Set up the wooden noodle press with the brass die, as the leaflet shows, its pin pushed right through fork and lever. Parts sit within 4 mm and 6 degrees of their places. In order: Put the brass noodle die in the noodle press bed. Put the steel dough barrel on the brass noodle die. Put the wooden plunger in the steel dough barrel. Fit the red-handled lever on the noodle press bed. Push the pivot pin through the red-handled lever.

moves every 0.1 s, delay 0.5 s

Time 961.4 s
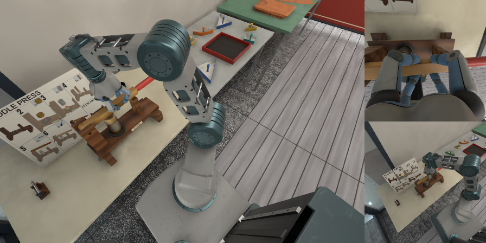C556 R428637370506598517599493507040t500471655i530500656m500530656r470500656e488555334

Rt500490500i510500500m500510500r491500500
Rt500488502i511500501m500511501r489500501
Rt500493502i508500501m500507501r493500501
R500498500t500498501i503500501r497500501
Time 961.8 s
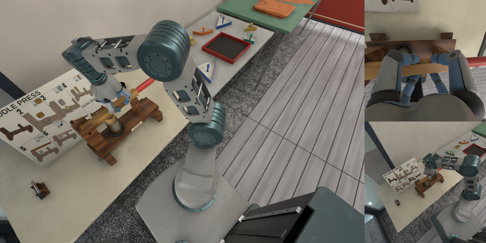C556 R428639370505598517600494507044t500469656i532500656m500532656r468500656e488555334

R500491500
R500481500
R500468500
R499461500
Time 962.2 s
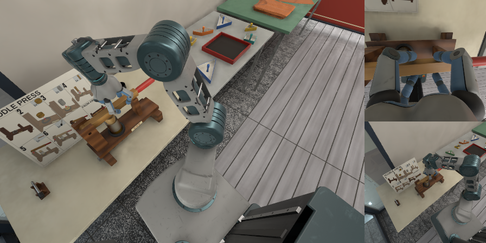C556 R428639370505598517600493507065t500458657i541500657m500542657r459500657e488555334

R499466500
R499476500
R500488500
hold
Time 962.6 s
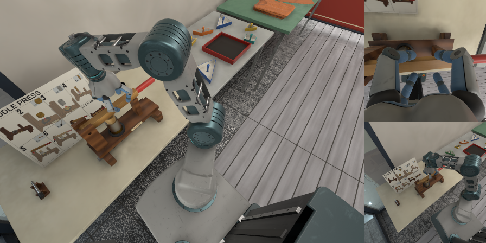C556 R428633370505598517600494507066t500457657i543500658m500543657r457500657e488554334

hold
hold
hold
B497500503
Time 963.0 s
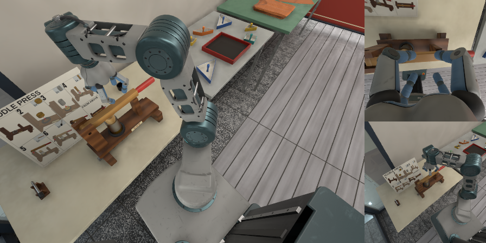C556 R428620370504599516600494508066t500457657i543500658m500543657r457500657e488552332

B486500512
B472499525
R501498496 B459499537
B449498545
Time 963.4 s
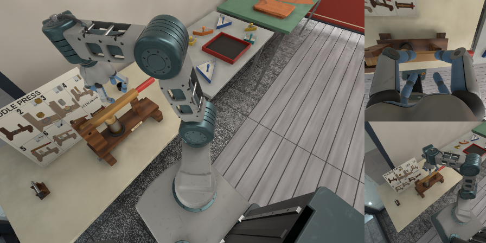C556 R428620370505598517600494507066t500457657i543500658m500543657r457500657e487552332

B443497550
B441497552
B444497548
B450498542
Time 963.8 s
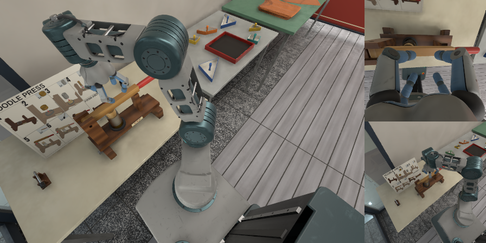C556 R428620370505599516600493507066t500457657i543500658m500543657r457500657e486552334

B460499533
B473499521
B488500510
R499501502
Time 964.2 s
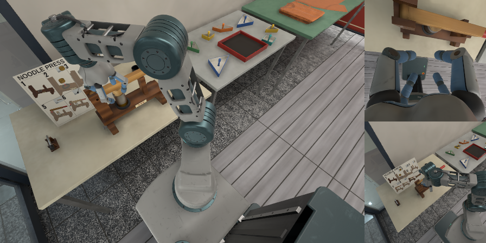C556 R428620370505598517600493507066t500457657i543500658m500543657r457500657e486552336

hold
hold
hold
hold
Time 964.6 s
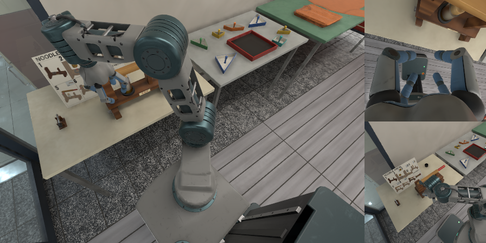C556 R427620370505598517600494507066t500457657i543500658m500543657r457500657e486552333

R492503500t500504500i495500500m500496500r505500500
R482506498500499500500t500512500i488500500m500488500r512500500
R470513496502496501500
R464518495504492502500t500503499i493500498m500494498r506500498
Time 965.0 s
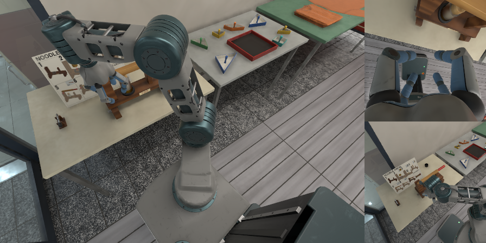C556 R428620370505598517600493507066t500457657i543500658m500543657r457500657e487552332

R463521495507488503500t500512496i480500493m500481493r519500493
R464523495508486504500t500504499i493500498m500494498r507500498
R467524495509485504500t500512496i483500494m500483494r517500494
R468523495510484504500t500495502i507500503m500507503r493500503
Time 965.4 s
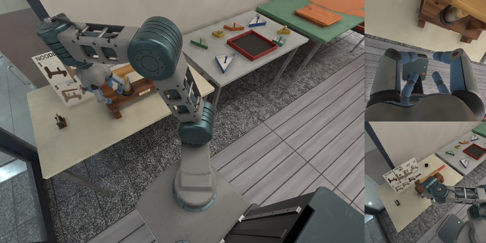C556 R423622369505598517599493509053t500465657i536500658m500537657r464500658e484553333

R468524495510484504500i509500504m500508504r491500504
R468524495510484503500
R469524496511484502500t500498501i506500502
R469524496512485502500t500500501
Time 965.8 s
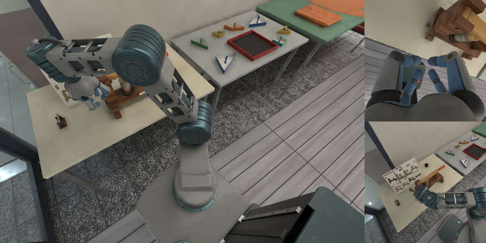C556 R407631368498596526597495525031t500474655i522500654m500524654r477500654e475556332

R469524496512485502500
R469524497512485501500
R469524497512485500500
R469523496513486500500
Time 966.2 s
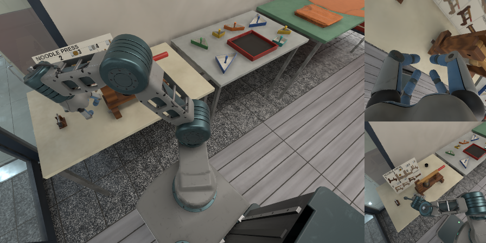C556 R394641366488592538589493545041t500469657i529500657m500530657r471500657e468559329

R469523496513487500500
R468523495513487500500
R467524495514487500500
R467524495515487499500e474532486
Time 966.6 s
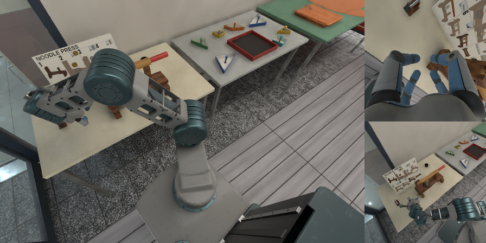C556 R380651365478584549578485561042t500470658i530500657m500530657r469500658e457565325

R468524495515487499500e474534486
R469525496515488498500
R469525497515489498500
R468524497515489498500
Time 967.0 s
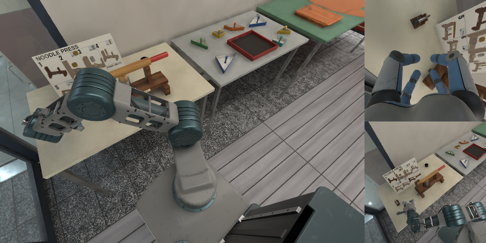C556 R367661364469575559565472571042t500470658i530500657m500530657r469500658e446574321

R470524500514490498500
R471525504512492498500
R477520507508495499500
R485513507505497500500
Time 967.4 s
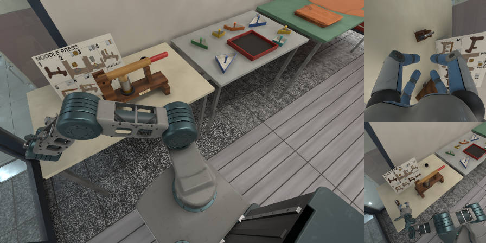C556 R353671363460563567551455573042t500470658i530500657m500531657r469500658e434587315

R494506505
R498502502
hold
hold
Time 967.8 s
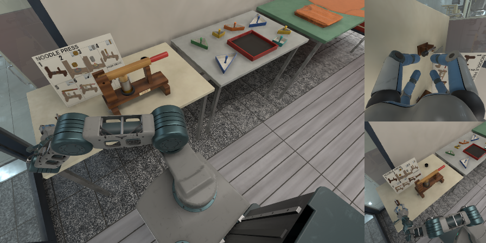C556 R341681363454552572541440569042t500470658i530500657m500531657r469500658e422603310

R500500501
hold
hold
hold
hold
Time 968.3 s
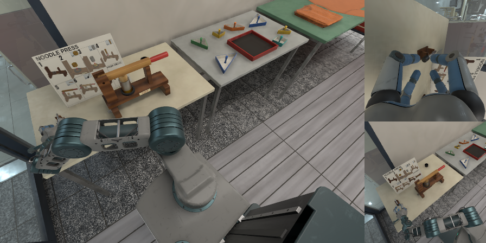C556 R338684365452550572539439568042t500470658i530500657m500531657r469500658e419608310

hold
hold
R501500500
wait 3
R497503504
R494506509
R492509513
R491510514t500507500i494500500m500494500r506500500
R492510512t500513500i488500500m500488500r512500500
R494507510t500513500i488500500m500488500r512500500
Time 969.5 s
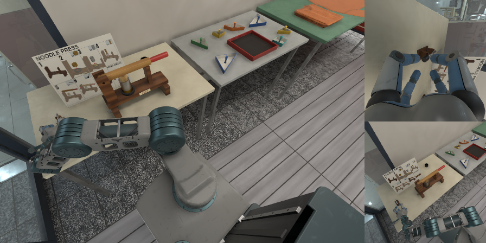C556 R338684365452550572539439568042t500470658i530500657m500531657r469500658e419608311

R497504505t500512500i488500500m500488500r513500500
Rt500506500i495500500m500495500r506500500
Rt500499499m500499500
Rt500511493i485500491m500484491r515500491
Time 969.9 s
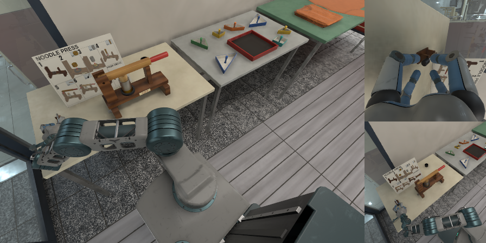C556 R335687370453550573540438568040t500471658i529500657m500530657r470500658e416612313

Rt500520488i472500482m500472482r528500482
Rt500527483i464500473m500463473r536500473
Ri463500472m500463472r537500472
Rt500526483
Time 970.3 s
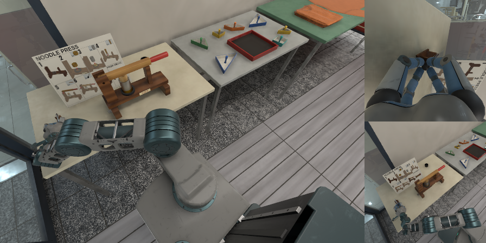C556 R333689373452550572539439568016t500483659i518500658m500519658r482500659e415615314

R501499501
R504492501
R510483501
R524474502
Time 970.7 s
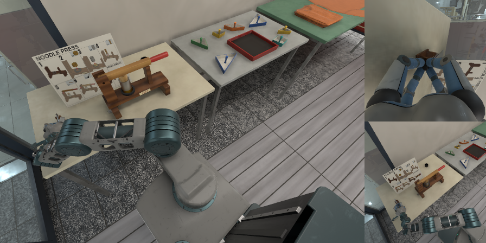C556 R333689373452550572540439568012t500485657i516500657m500517657r484500657e415615315

R535470501500500501500
R544470502501500501500
R548472501502501501500
R550473502502501501500
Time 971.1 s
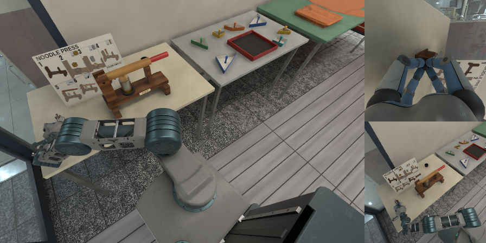C556 R334687373452550572539438568012t500485656i516500657m500516657r484500657e416614315

R551474502
R551474503502500501500
R551474503e539472501
R550474503502501501500e540474500
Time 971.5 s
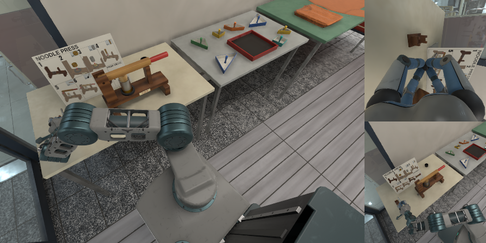C556 R349675373452548573540438568012t500485656i516500657m500516657r484500657e426599317

R551473503502501501500
R550473502502501501500
R550474502
R551473504502501501500t500525484m500463472r537500472
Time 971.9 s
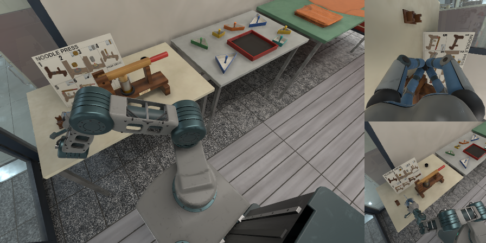C556 R371665374450546574541437566012t500485656i516500657m500516657r484500657e441585317

R550474505
R545477506502500501500
R538481508
R525488510
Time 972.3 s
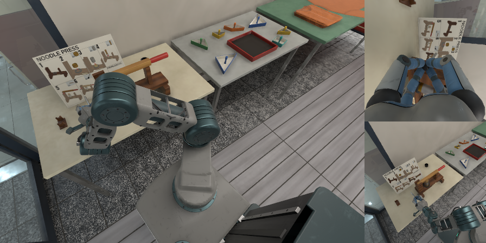C556 R392655375450543575542436565012t500485656i516500657m500516657r484500657e459574317

R512494510
R503498507501501500500
hold
R500500500
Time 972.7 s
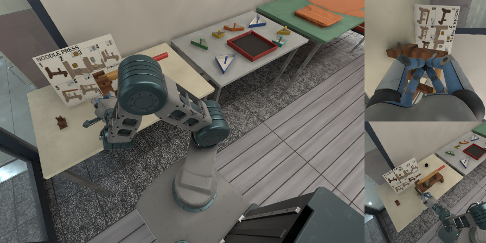C556 R412644377449541576543435563012t500485656i516500657m500516657r484500657e476563317

hold
hold
hold
R501499500499501500500t500524485i463500472
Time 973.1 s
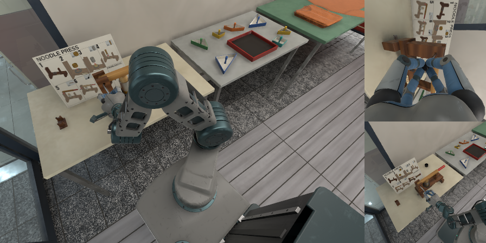C556 R417642380450540577543435562012t500485656i516500657m500516657r484500657e482560319

R501499500498503499500
R500500499498503499500
R499501500498503499500
R497500503
R496499506
R495500508
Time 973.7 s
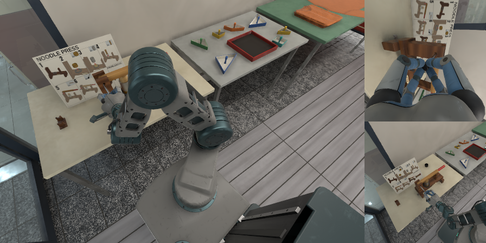C556 R417642380450540577544435562012t500485656i516500657m500516657r484500657e482560319

R494500509
R493500511
R491500513
R490500515
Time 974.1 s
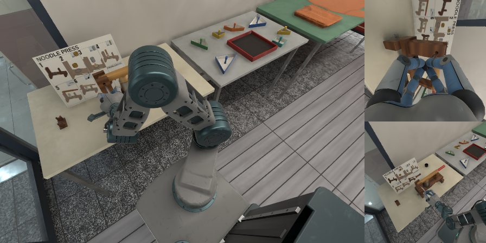C556 R417642381454543578546436562012t500485656i516500657m500516657r484500657e481560319

R490499515
R490500515
R491500515
R490500515
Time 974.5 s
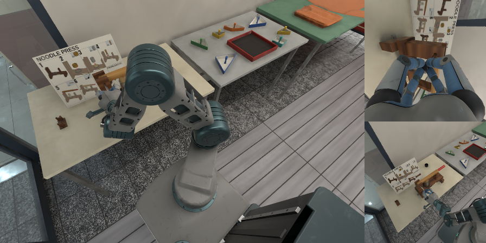C556 R414642385454543578545436562012t500485656i516500657m500516657r484500657e480560322

R491499514
R492499512
R494499509
R497500505
